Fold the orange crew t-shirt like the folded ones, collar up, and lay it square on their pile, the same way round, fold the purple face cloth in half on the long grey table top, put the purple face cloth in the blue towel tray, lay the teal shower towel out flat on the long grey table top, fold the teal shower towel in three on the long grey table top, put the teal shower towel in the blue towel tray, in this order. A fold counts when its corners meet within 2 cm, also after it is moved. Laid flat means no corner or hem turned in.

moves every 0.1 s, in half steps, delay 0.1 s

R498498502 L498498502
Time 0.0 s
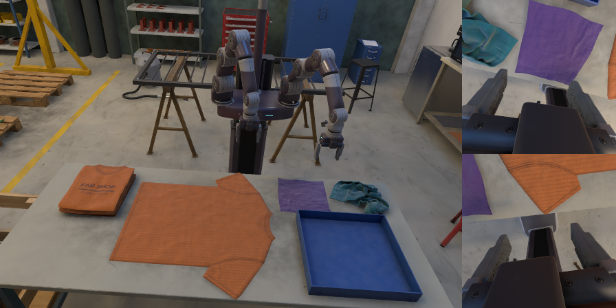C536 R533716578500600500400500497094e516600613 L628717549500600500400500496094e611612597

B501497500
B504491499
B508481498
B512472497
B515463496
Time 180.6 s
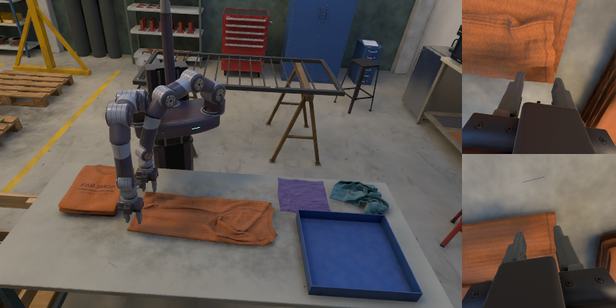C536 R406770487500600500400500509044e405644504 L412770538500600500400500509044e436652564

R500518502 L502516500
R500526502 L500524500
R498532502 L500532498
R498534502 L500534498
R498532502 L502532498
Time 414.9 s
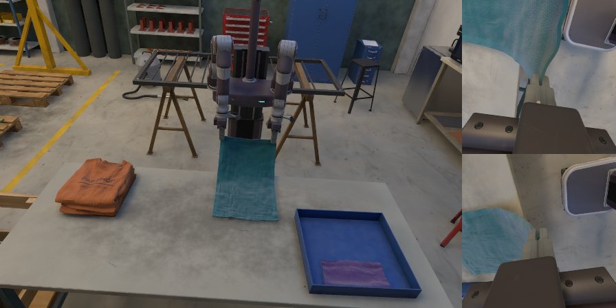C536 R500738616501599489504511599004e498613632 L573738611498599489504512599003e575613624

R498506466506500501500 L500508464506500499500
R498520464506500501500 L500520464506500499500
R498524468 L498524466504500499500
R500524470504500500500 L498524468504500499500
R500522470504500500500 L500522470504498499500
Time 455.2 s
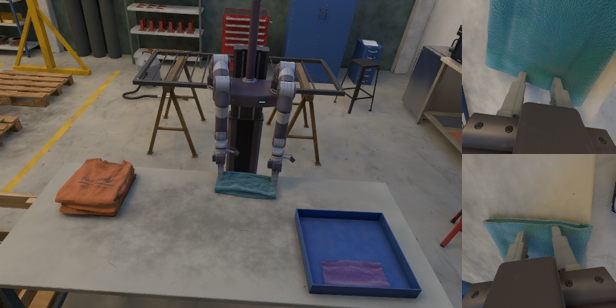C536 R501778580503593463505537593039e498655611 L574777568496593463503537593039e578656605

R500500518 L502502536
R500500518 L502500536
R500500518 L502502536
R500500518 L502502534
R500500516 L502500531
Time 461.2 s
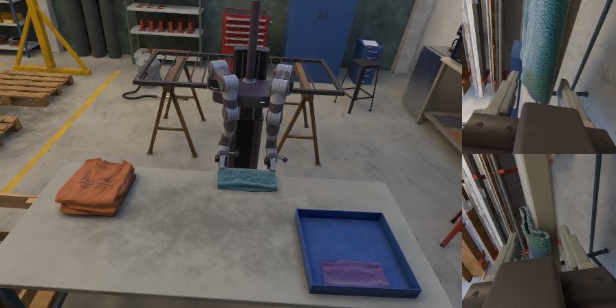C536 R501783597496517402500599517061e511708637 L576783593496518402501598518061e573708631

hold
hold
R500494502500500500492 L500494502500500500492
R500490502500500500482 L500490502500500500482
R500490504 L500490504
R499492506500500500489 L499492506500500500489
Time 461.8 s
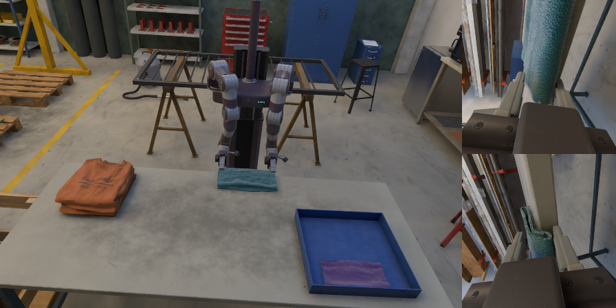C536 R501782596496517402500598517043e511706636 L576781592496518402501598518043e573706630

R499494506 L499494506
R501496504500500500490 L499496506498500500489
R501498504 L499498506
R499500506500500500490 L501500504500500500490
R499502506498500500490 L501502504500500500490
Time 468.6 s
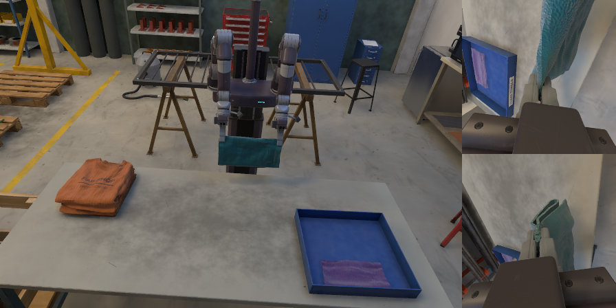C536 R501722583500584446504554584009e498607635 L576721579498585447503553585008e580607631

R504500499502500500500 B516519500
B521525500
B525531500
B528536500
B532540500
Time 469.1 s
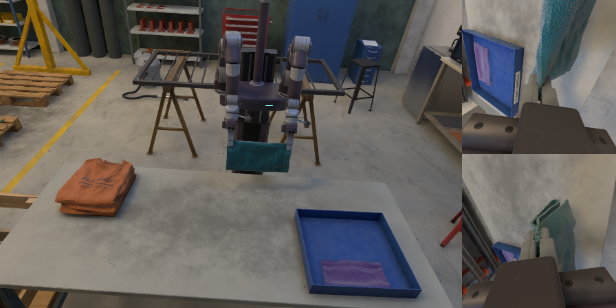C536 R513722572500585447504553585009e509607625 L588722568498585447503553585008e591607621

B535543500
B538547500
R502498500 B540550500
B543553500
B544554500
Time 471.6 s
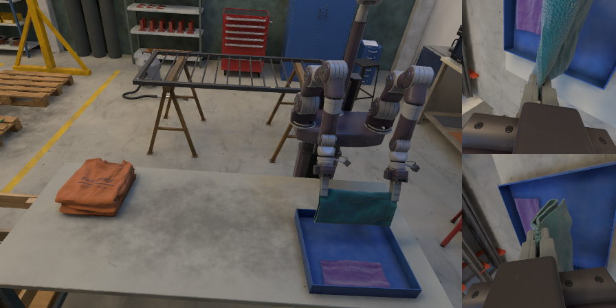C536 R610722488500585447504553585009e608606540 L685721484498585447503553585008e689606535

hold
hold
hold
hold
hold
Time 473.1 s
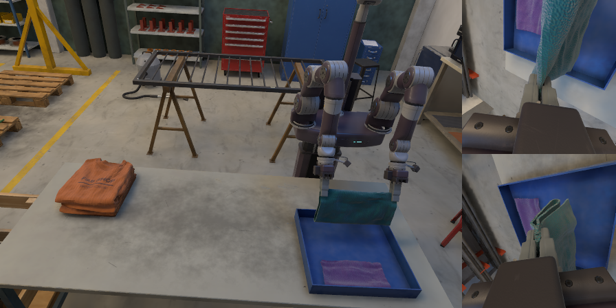C536 R610722488500585447504553585009e608606540 L685722484497585447503553585008e689607535

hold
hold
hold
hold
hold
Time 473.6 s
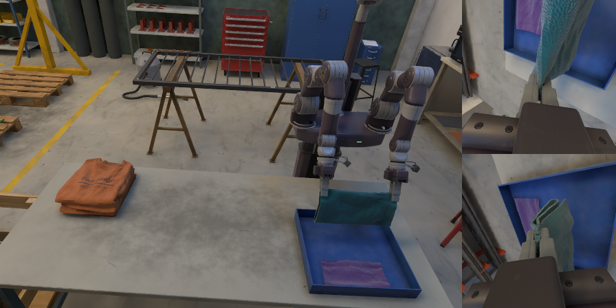C536 R610722488500585447504553585009e608606540 L685722484497585447503553585008e689607535

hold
R499498496 L499498496
R497498488 L499498488
R497500473502500498500 L497500475502500502500
R495502461502498496500 L496504463
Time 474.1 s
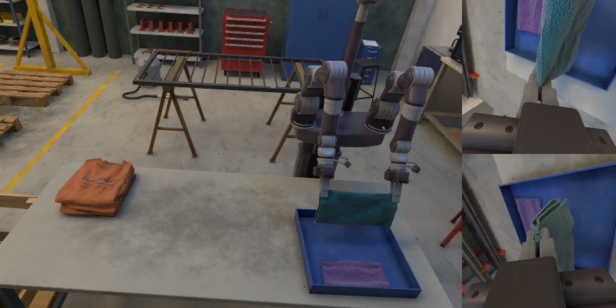C536 R610722485500585447504553585009e607607539 L684722481497585447503553585008e689607534

R494504449500498496500 L496506451502502502500
R495508445500500496500 L495508445502502502500
R495510443502500496500 L495510445
R497512443 L497514445502500500500
R497516445502500500500 L499518445
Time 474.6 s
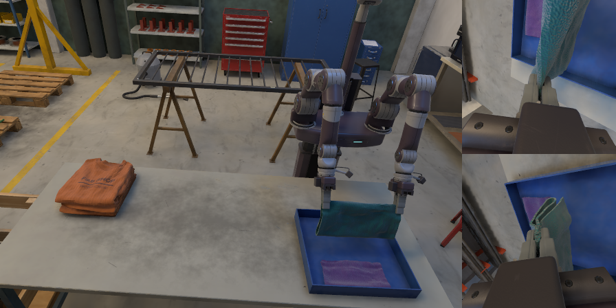C536 R608725471503586449505551586009e605612533 L683724467495586449503552586008e689612528

R498520447 L498522447502500500500
R498528449502500500500 L498528451502500500500
R498532453 L499532458
R498534464 L500534466
R499534474500500500500 L499534476
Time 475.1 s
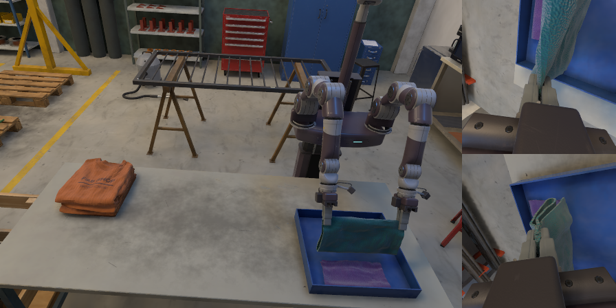C536 R608733456503587450505550587009e604622523 L683732453495587450503550587008e689622519

R501526488 L499526488
R500516498 L500516496
R502506502 L500506502
hold
hold
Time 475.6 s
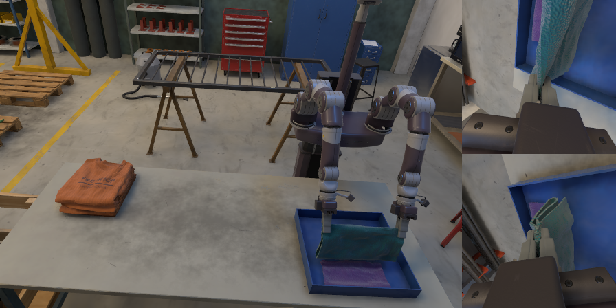C536 R608738453503587450505550587009e604628519 L683738450495586450503550586008e689629515

R500498502
hold
hold
hold
hold
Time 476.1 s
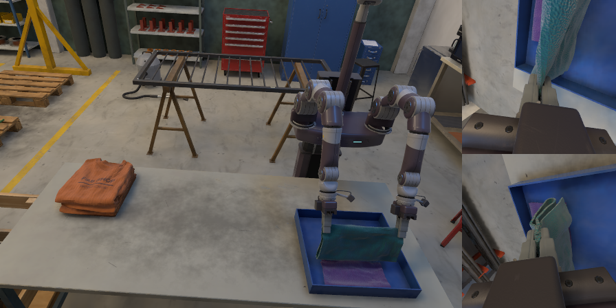C536 R608738453503587450504550587009e604629519 L683738450495586450503550586008e689629515

hold
hold
hold
hold
hold
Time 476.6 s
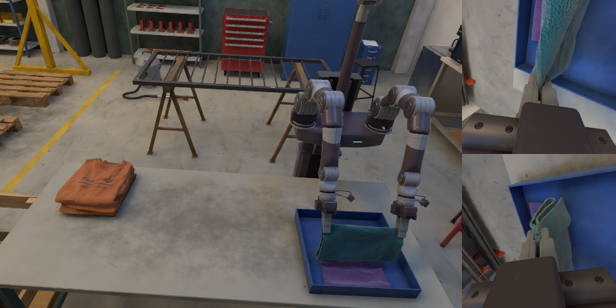C536 R608738453503587450504550587009e604629519 L683738450495586450503550586008e689629515

hold
hold
hold
R501500506 L501500506
R501502510 L501502508
R500506514 L500506514
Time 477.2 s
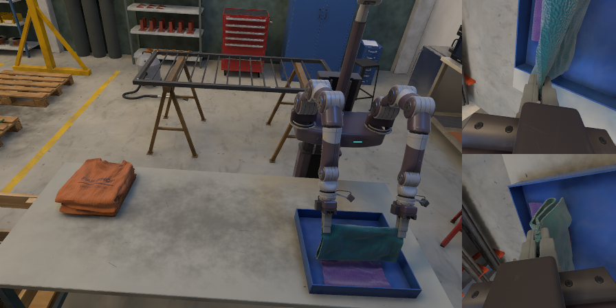C536 R608738454503587450504550587009e604629519 L683738450495586450503550586008e689629515

R502508520 L501508522
R501512524 L501512526502500500500
R501514528 L501514528
R500516530 L501514528
R503514529 L502514531
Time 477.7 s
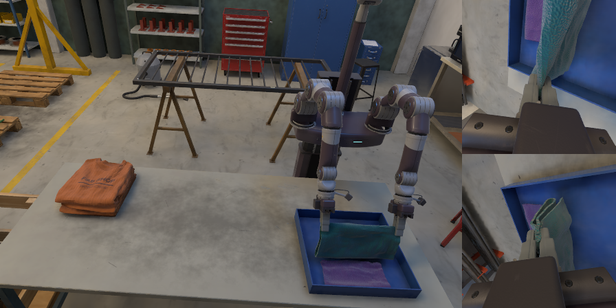C536 R608741458503587450504550587009e605629520 L683741455495587450503550587008e688629516

R503516529 L503514529
R501516528 L503516529
R501518528 L501518526
R501518526 L501518526
R499518524502500498500 L501518526
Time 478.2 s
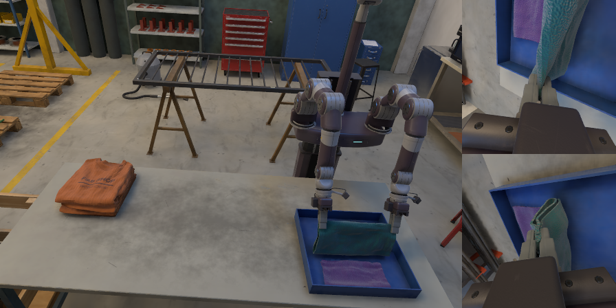C536 R608746466503587450504550587009e605631520 L683746462495587450503550587008e688631516

R499520526 L501518526502500500500
R501522526502500500500 L501520526
R501520524502500500500 L501520524504500500500
R502518520504500500500 L502520520
R500516516 L502518518
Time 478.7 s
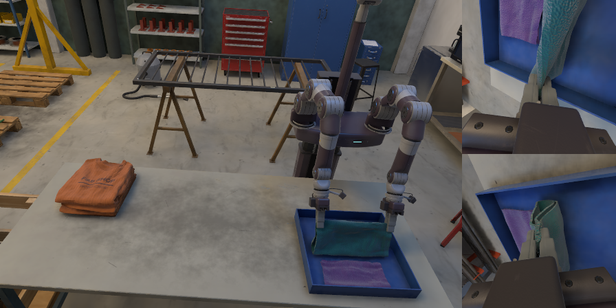C536 R609752472504587451505549587009e605634519 L683751469495587451503549587008e688634515

R501512512 L501512512502500498500
R499506508 L501506508
R499502506
hold
hold
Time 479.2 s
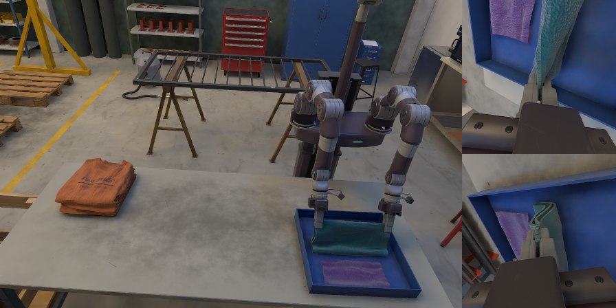C536 R609755474503588452504548588009e606637519 L684755471495588452503548588008e688637515

hold
hold
hold
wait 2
R500500504 L501500506
R499504508502500500500 L501504508502500500500
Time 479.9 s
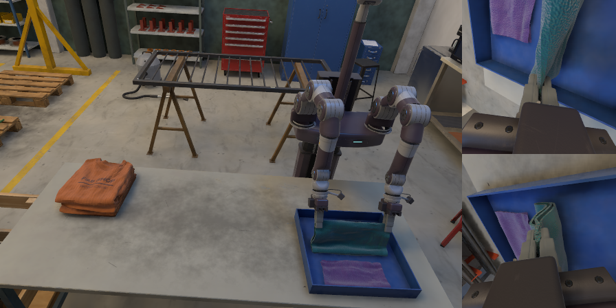C536 R609755474503588452504548588009e606637519 L684755471495588452503548588008e688637515

R500508514 L500508514
R500512518502500498500 L500512518502500500500
R501516522504500499500 L501516522502500500500
R501520524 L501520526504500500500
R501520524502500500500 L501522526
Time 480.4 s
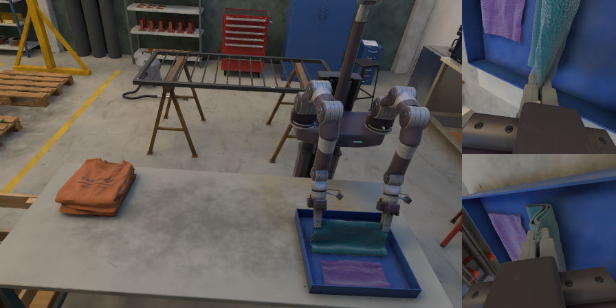C536 R609759478504589454505546589009e606638518 L684758475495589454503546588008e687639514

R501520526502500500500 L501520524504500500500
R501522526504500500500 L503520527
R501522526 L503520527
R501520524504500500500 L501520526502500498500
R501520526 L501520524504500499500
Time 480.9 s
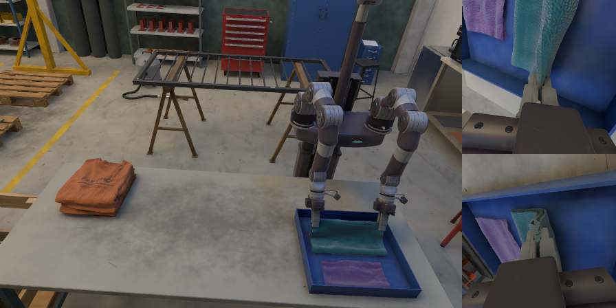C536 R609765485504590456505544590009e607643518 L684765482495589456503545589008e687643514

R499520524502500498500 L501520526
R501520524502500498500 L501520526504500500500
R501520526504500500500 L501520526
R501520526 L501520524
R501520526502500500500 L501520524502500500500
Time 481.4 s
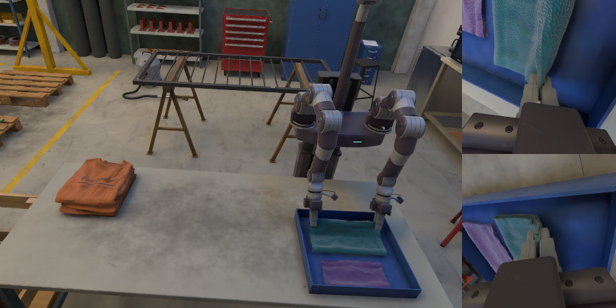C536 R609771491504591458505542591009e607648517 L684771488495591458503542591008e687648513

R501520524502500498500 L501518524504500500500
R499518522 L501518524
R500516520502500500500 L502514520
R500510516 L502510514
R501504510502500500500 L501506510
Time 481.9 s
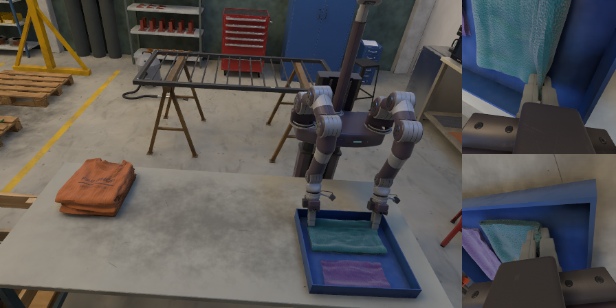C536 R610776497504591459505541591009e608654517 L684776494495591459503541591008e686654513

R499502506 L501502506502500500500
hold
L500498502
hold
R500498502500500500507 L500498502500500500510
L500498502500500500508
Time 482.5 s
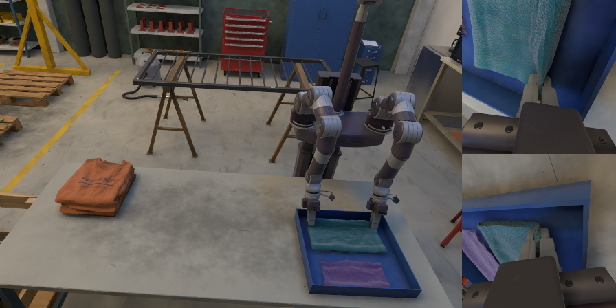C536 R609777497504591459505540591009e608654517 L684776494495591459503541591008e686655513

R500498500500500500512 L500498500500500500511
R500496498
R500496498500500500506 L500496498500500500507
R498496498 L500496498
R498496498 L500496498
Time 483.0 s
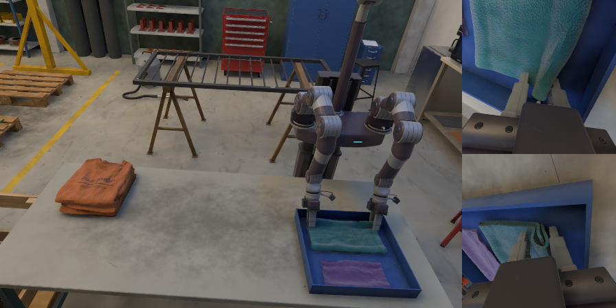C536 R609776497504591459505540591032e608654517 L684776493495591459503541591032e687654513

R500494500 L500494500
R502492502 L500492504
R501488506 L501490506
R501486508 L501486508
R501484510 L499482508
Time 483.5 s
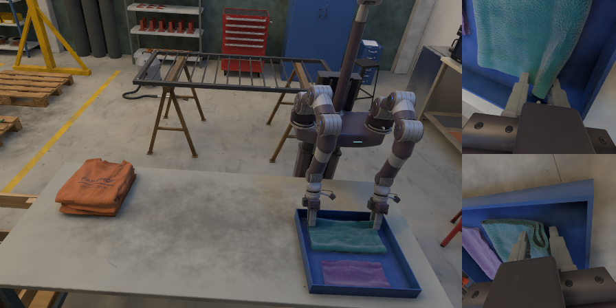C536 R609774497504591459505540591032e608652517 L685774494495591459503541591032e687653513

R499480510 L499480510
R499478510 L501478510
R501478510500500500503 L501478510500500500503
R501478512 L501476510
R501476512500500500503 L501476512500500500503
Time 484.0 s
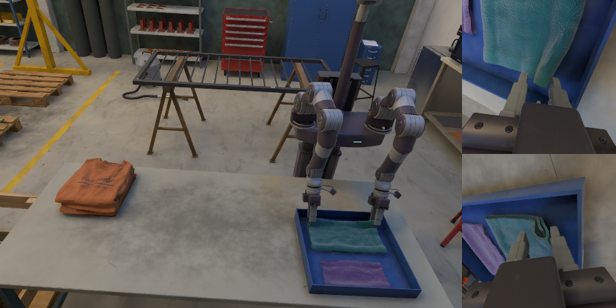C536 R610769499504591459505540591035e608648519 L685769496495591460503541591035e687648514

R501476512 L501474510
R501474512500500500506 L501474512500500500506
R501470510 L499472510
R501468510500500500506 L499468510500500500506
R499468510 L501468510
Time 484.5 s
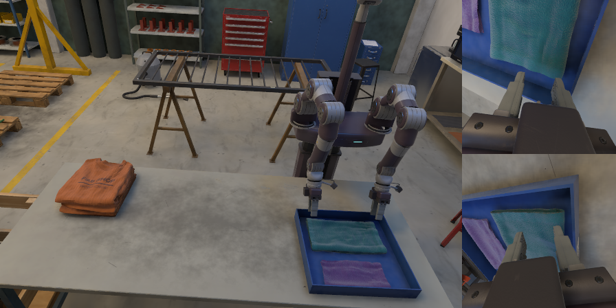C536 R610762502504591459505540591050e608641521 L685762499495591460503541591050e687641517

R499468508500500500506 L501468508500500500506
R501468506 L501468506
R501470504500500500504 L500470504500500500504
R500476504 L500476502
R500482502 L500482502
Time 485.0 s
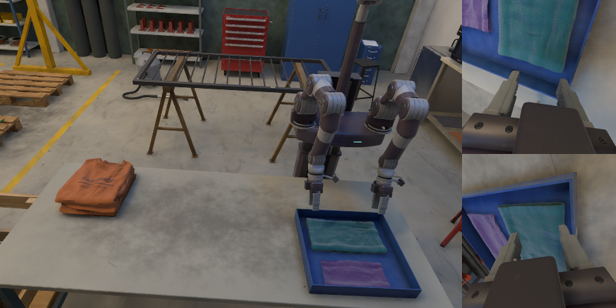C536 R610754503504591459505540591060e608632524 L685754500495591460503541591060e687633520

hold
hold
hold
hold
R498496502500496502500 L500498498
R494494503501492504504 L499498492
